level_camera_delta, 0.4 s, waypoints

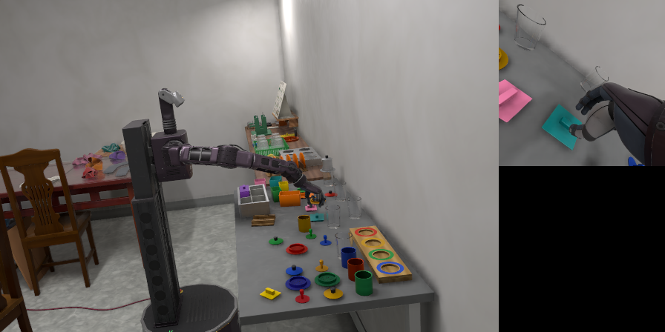R 211 686 1821, 3 100 0, 99 -3 -13, 26, tips 12 20 105, 20 59 106, 5 58 105, -9 34 55, -18 32 50. Base. Camera 752, -3 25 97, 99 11 0

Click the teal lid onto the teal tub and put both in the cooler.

R503522497499501500500t500500501i500500500m500500500r500500500l501500500 B500500500
